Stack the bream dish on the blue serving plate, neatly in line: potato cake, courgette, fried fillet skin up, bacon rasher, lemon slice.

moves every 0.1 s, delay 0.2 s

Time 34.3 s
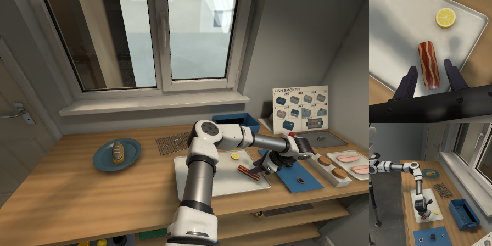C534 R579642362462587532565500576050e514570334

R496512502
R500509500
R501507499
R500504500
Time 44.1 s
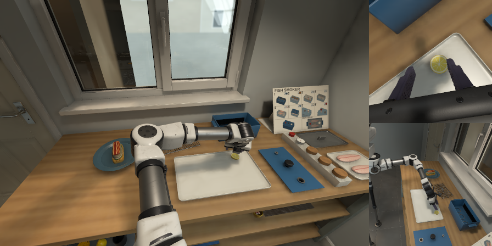C534 R566639388515586549595500470060e473572332

R502504500500501500500
hold
hold
R501506504
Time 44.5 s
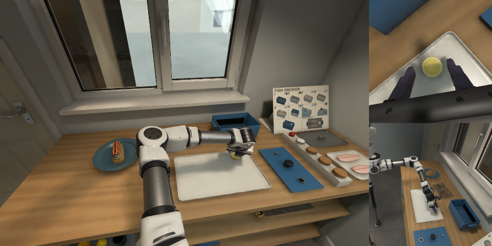C534 R568642388516586549595500468060e474574332

R502512507
R502514506
R501512502
R500509500
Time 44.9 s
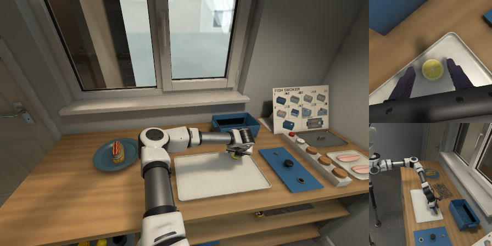C534 R569645390516586549595500468060e475575333

R500507500
R500504500
hold
R500500500
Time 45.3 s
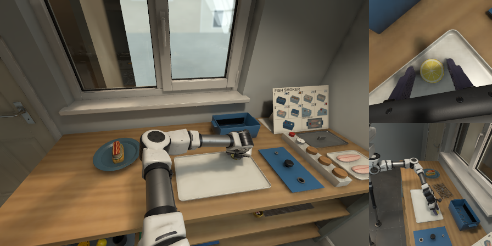C534 R569649390516586549595500468060e476578333

R500500500500500500483
hold
hold
hold
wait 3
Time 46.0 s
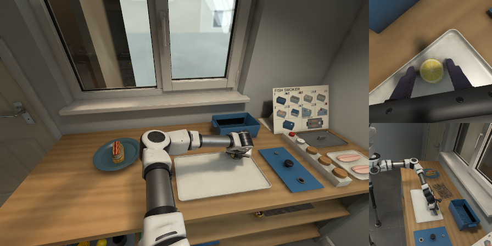C534 R569649390516586549595500468045e476578333

hold
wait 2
R500492500
R499483500500499500500
R490474500500498500500
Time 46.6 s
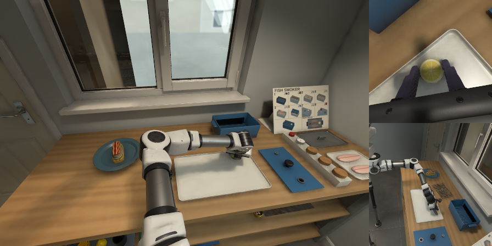C534 R569648390516586549595500468044e476578333

R478469501500496500500
R463469501500494500500
R453473501500493500500
R446478502500493500500
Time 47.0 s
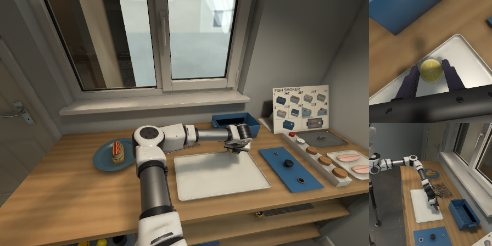C534 R560636390514585550596500473044e469571330

R444481502500493500500e462484478
R442485501500493500500
R442486501500493500500
R442488502499493500500
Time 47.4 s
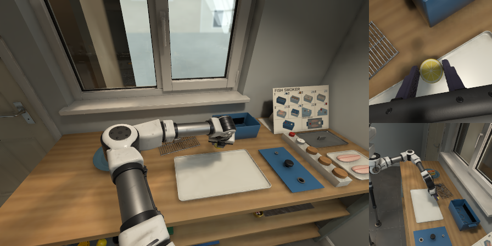C534 R540628391509585551598500482044e456566324

R442489503500493501500
R441491502500493501500
R441491501500493500500
R440492501500493500500
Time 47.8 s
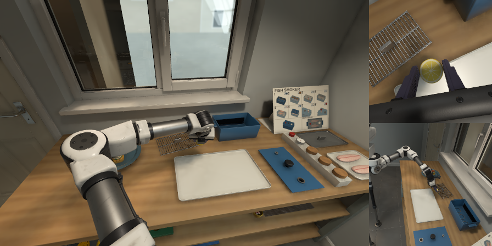C534 R513623392503585552600500493044e438562309

R440494501500493500500
R441495502500493500500
R441495502500493500500
R441496502499493501500
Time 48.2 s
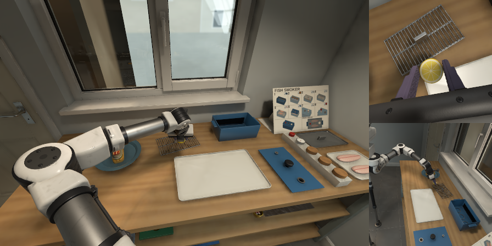C534 R488620392499585552600500503044e427562297

R440496501500493501500
R440498501500493500500
R440499501500493500500
R441500502500493500500
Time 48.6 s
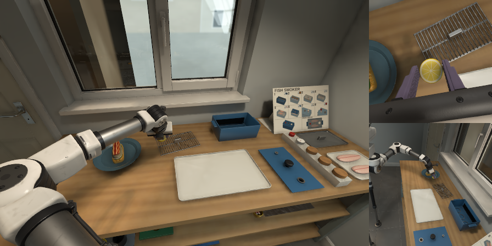C534 R467619393494585552599500512044e422562289

R441501501500493500500
R440503501500493500500
R440504501500493501500
R441507501500493501500
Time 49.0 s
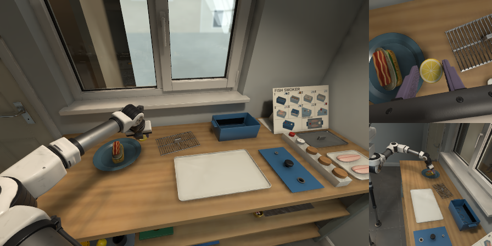C534 R439619394488586550597500523044e417565279

R443510501500493500500
R448515501500493500500
R456519501500494500500
R470520501500496501500
